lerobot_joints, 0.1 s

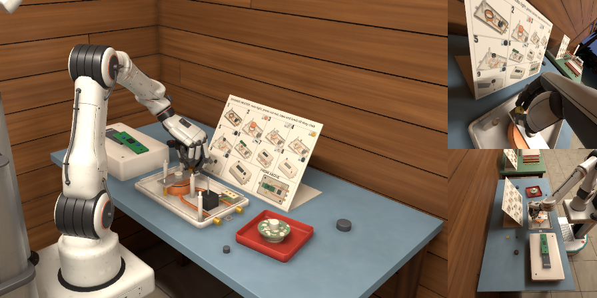R joints -34 14 107 -63 81 92, 556 176 75, 1 0 -100, 47 -88 0, 15, tips 22 47 176, 33 83 177, 9 84 178, -14 57 87, -30 57 78. Torso joints 441. Base. Camera -384 -929 787, 64 65 -41, 72 -70 2
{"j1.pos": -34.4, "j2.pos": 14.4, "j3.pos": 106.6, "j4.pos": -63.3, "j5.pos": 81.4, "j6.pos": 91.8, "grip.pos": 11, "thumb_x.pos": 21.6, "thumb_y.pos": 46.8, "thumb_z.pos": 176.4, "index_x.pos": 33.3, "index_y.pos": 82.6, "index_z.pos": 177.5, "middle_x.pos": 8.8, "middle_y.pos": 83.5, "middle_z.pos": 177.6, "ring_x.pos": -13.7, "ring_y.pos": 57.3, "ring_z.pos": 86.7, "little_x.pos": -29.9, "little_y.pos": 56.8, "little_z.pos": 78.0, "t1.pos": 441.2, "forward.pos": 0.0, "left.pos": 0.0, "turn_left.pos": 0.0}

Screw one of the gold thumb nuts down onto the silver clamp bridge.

{"j1.pos": -33.0, "j2.pos": 24.0, "j3.pos": 93.1, "j4.pos": -63.1, "j5.pos": 103.0, "j6.pos": 98.6, "grip.pos": 0, "thumb_x.pos": 22.7, "thumb_y.pos": 63.7, "thumb_z.pos": 171.3, "index_x.pos": 31.9, "index_y.pos": 76.4, "index_z.pos": 175.3, "middle_x.pos": 8.6, "middle_y.pos": 77.1, "middle_z.pos": 175.0, "ring_x.pos": -13.7, "ring_y.pos": 58.3, "ring_z.pos": 84.0, "little_x.pos": -29.4, "little_y.pos": 57.5, "little_z.pos": 76.1, "t1.pos": 441.4, "forward.pos": 0.0, "left.pos": -0.1, "turn_left.pos": 0.0}
